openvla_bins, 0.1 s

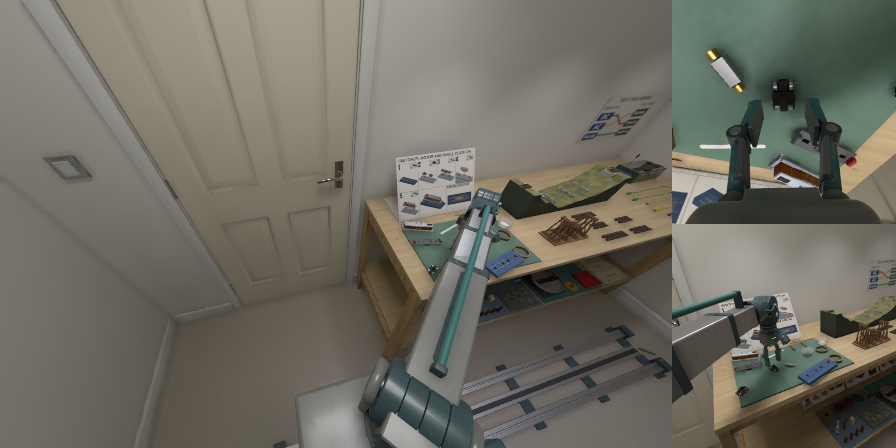R 506 82 919, 0 72 70, -83 39 -40, 46. Base. Camera 756, 0 -72 -70

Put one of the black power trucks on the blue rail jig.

128 132 132 128 128 128 121 128 128 128
